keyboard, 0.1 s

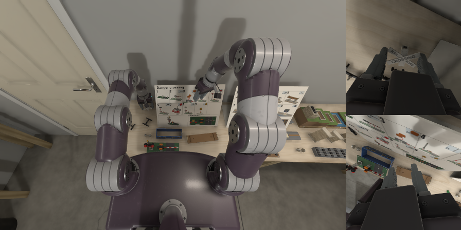R 143 602 455, -24 97 0, 84 21 50, 33. L -184 818 533, 4 100 -3, 99 -3 16, 65. Base. Head 0 60. Camera 864, 0 87 49, 100 0 0

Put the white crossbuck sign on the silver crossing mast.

L> d2 r11 s8 i3 e1 x10
